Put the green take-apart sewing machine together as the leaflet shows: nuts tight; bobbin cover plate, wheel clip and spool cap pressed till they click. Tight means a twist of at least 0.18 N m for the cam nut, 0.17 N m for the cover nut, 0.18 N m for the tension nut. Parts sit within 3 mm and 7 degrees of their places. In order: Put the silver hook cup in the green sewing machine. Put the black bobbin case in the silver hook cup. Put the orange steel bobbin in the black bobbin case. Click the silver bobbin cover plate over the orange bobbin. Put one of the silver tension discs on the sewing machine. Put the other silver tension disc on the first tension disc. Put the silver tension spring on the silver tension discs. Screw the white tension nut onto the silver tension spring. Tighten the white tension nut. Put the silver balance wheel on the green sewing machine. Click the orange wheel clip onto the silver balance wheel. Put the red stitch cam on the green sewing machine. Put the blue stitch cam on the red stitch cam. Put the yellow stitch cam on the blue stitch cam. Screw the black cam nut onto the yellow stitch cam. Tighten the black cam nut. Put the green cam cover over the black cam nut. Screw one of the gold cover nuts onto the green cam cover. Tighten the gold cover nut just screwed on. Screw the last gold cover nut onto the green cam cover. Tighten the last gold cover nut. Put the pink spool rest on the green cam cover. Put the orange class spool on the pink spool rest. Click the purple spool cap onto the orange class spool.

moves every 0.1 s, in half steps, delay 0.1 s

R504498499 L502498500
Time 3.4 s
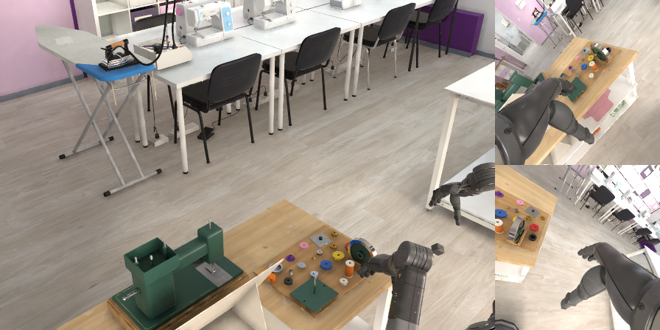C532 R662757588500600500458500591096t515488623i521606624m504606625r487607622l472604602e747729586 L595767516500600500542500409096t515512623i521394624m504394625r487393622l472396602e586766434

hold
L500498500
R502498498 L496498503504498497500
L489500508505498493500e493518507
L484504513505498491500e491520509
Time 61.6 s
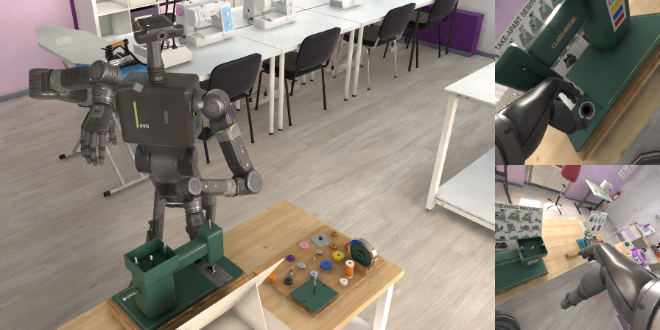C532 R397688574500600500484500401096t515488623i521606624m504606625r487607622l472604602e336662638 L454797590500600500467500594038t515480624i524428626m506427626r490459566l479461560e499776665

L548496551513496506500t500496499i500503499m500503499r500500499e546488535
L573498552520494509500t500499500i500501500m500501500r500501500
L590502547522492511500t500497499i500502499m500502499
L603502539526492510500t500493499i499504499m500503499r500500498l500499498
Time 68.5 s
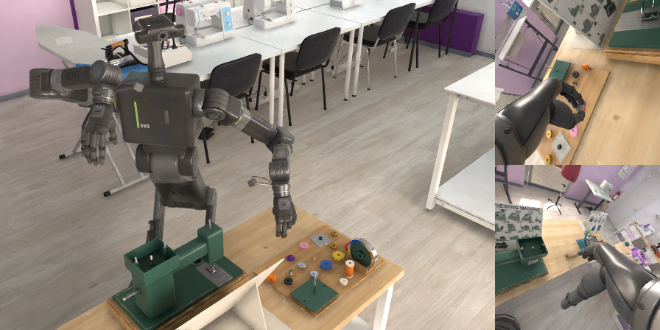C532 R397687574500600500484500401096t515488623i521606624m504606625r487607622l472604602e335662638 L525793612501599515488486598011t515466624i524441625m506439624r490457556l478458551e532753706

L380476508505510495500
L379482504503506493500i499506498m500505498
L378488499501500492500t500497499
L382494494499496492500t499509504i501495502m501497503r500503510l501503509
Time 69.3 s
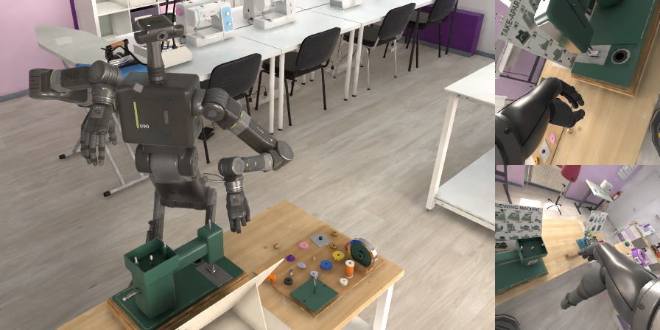C532 R397688574500600500484500401096t515488623i521606624m504606625r487607622l472604602e336662638 L489789612509598517489484598007t515464624i523442625m506440625r490461564l479461558e530759687

L498498502500500500500i500498501r500499501
Lt500507502i500490503m500504497r500500501
Lt500521503i499477503m499515481r500500501
Lt500537501i495465501m499517463
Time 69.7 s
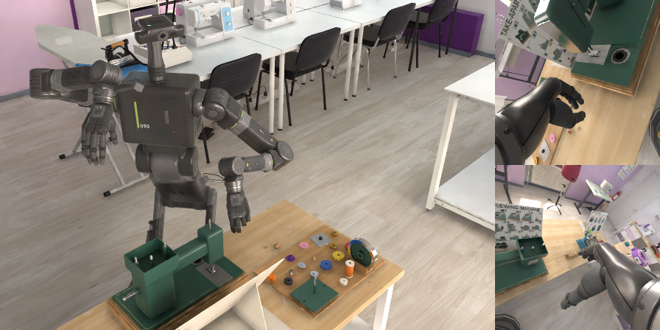C532 R398687574500600500484500401096t515488623i521606624m504606625r487607622l472604602e336662638 L489789612509598517489484598011t515467625i523439626m506442625r490460565l479461559e530759687

Lt500539497i495467498m501510458
Lt500528496i493475495m501500468
Lm500498484
hold
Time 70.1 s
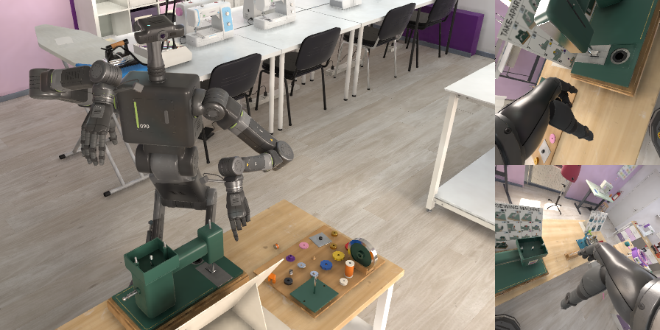C532 R397687574500600500484500401096t515488623i521606624m504606625r487607622l472604602e336662638 L489789612509598517489484598067t515509624i517399625m506457577r490460566l479461559e530759687

hold
L514498502498496502500t500496501i499504501
L531498503495494507500t500490501i499510501
L546500507492490513500t500485501i500512501
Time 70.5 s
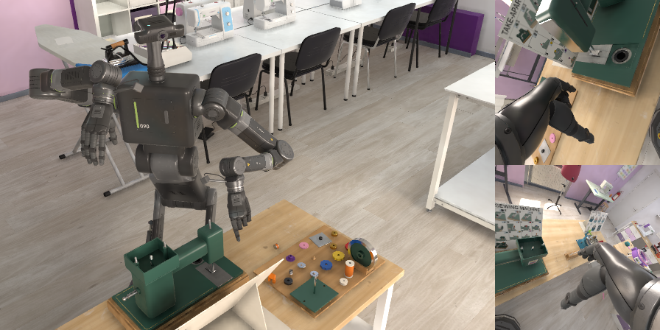C532 R397688574500600500484500401096t515488623i521606624m504606625r487607622l472604602e336662638 L490789612507598516488485598068t515510624i515398625m506457574r490460566l479461559e530759688

L552502508491486518500t500487500i500510500
L558506509487482522500t500488500i500510500
L560508511486478524500t500488500i500511500
L563510513484476525500t500486500i500511500
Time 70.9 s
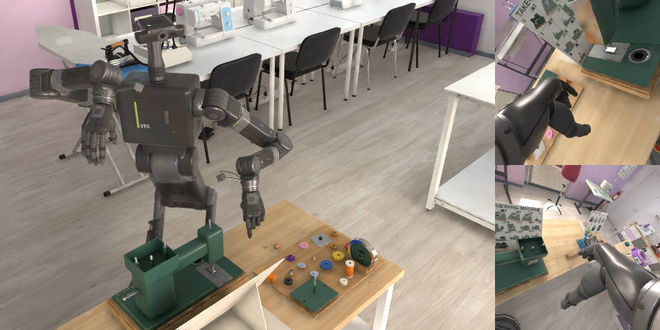C532 R398687574500600500484500401096t515488623i521606624m504606625r487607622l472604602e336662638 L501790613493599509480490597044t515493624i515412626m506457574r490460566l479461559e530757701

L560512511484474525500t500488500i500510500
L554520512484474525500t500490500i500512500
L551524514486474524500t500502500i500502500
L547530517483472523500t500497499i500506499m500500499r500500499l500500499
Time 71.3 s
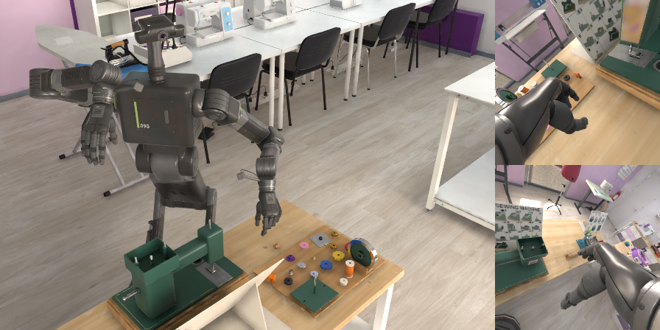C532 R397687574500600500484500401096t515488623i521606624m504606625r487607622l472604602e335662638 L512793615475597495465495593023t515479624i515426626m506457574r490460566l479461559e523759716

L545534515483472521500t500501500i500504500m500499500r500499500l501500500
L541542518483472519500t500496500i500505500r500499500
L539544516485474519500t500497500m500500501r500500501l500500501
L535544517486476516500t500498500i500503499
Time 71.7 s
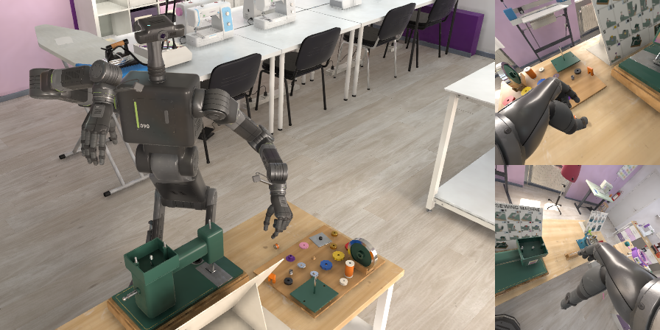C532 R397687574500600500484500401096t515488623i521606624m504606625r487607622l472604602e335662638 L521801618463591479448499585021t515479624i515430626m506456574r490459566l479461559e513761726

L530542514488480514500t501493499i501508498m500500499r500500499l500500499
L522538511491486509500t500501500i500501500m501500500r500500499l501500500
L513530506494492503500t500496499i500505499m500500499l500500499
L504518501t499501501i499496501m500500501r500500501l500500501
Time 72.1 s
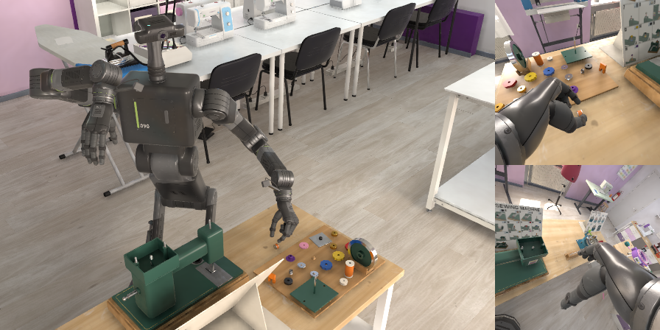C532 R398687574500600500484500401096t515488623i521606624m504606625r487607622l472604602e336662638 L526808620459585468439500579014t516475624i516435624m506457573r490459566l479461559e506763729

hold
hold
hold
hold
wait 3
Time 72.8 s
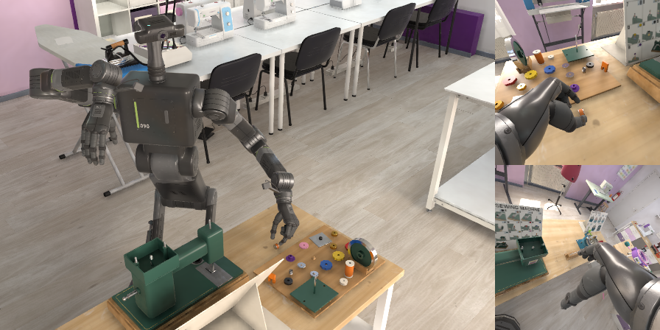C532 R398687574500600500484500401096t515488623i521606624m504606625r487607622l472604602e336662638 L527811620459585467437501578017t515476625i515431625m506457574r490460567l479461560e505764729

L498506498
L496516499500500502500
L496524501
L498524500
L498520498
